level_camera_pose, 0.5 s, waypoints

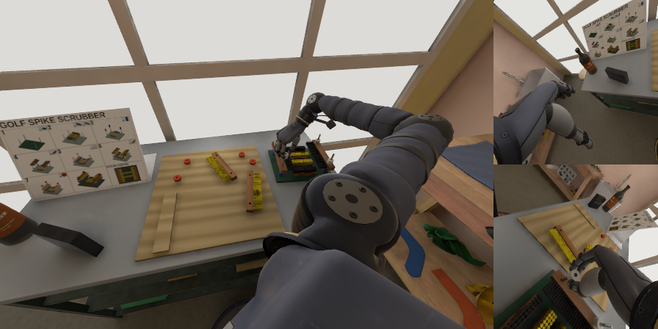R 164 459 529, 0 100 1, -90 0 -43, 14, tips 15 33 124, 24 62 125, 6 62 125, -10 43 56, -22 41 51. L -463 140 -108, 0 100 0, 79 0 -61, 96, tips 15 12 123, 21 -106 124, 4 -106 125, -13 -107 122, -28 -104 102. Base. Head -52 44. Camera 602, 0 70 71, 100 0 0
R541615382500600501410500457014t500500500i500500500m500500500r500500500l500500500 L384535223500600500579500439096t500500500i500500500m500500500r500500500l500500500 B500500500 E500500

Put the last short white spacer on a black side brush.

R541616382500600500410500457000t501513496i499494498m500493497l501499501
